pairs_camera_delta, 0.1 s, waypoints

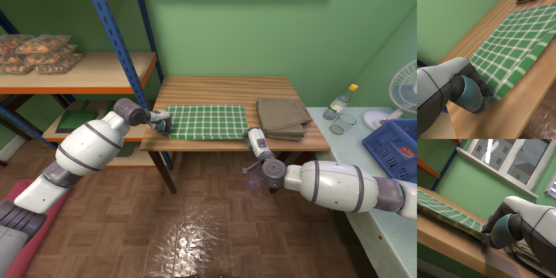R 191 -10 749, -10 -10 99, -3 -99 -10, 0, tips 20 52 153, 30 63 155, 5 61 154. L -223 -38 787, 0 62 79, -43 71 -55, 0, tips 22 -45 154, 30 -64 155, 9 -64 155. Base. Head 0 52. Camera 1386, 0 -62 -78

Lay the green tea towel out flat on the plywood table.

R: position x=+0 y=+0 z=+0 rotation rx=+0.0 ry=+0.1 rz=+0.0 thumb thumb_x=+6 thumb_y=+37 thumb_z=-18 index index_x=-3 index_y=-27 index_z=-12 middle middle_x=+2 middle_y=-10 middle_z=-6 | L: position x=-1 y=+3 z=+2 rotation rx=-0.3 ry=+0.0 rz=+0.1 thumb thumb_x=+0 thumb_y=-8 thumb_z=-4 index index_x=+0 index_y=-3 index_z=-2 middle middle_x=-3 middle_y=-7 middle_z=-2 | base forward=+0 left=+0 turn_left=+0.0 | head pan=-0.9 tilt=-0.4
